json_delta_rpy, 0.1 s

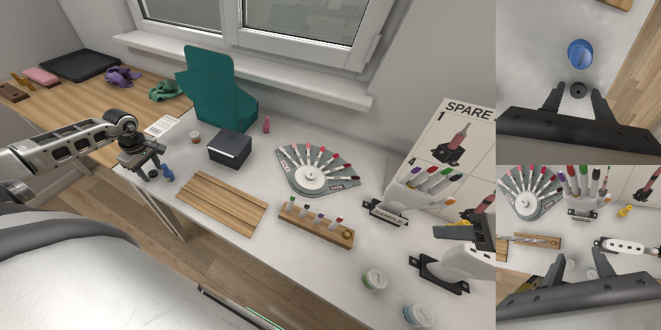R 366 -240 210, 35 12 -93, 31 -95 0, 50. L 324 498 14, 0 0 -100, -100 1 0, 50. Base. Head 26 50. Camera 109 33 532, 57 28 -77, 43 -90 0

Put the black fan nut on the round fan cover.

{"left": {"position": {"x": 0.1, "y": 0.0, "z": -0.4}, "grip": 0.09}}
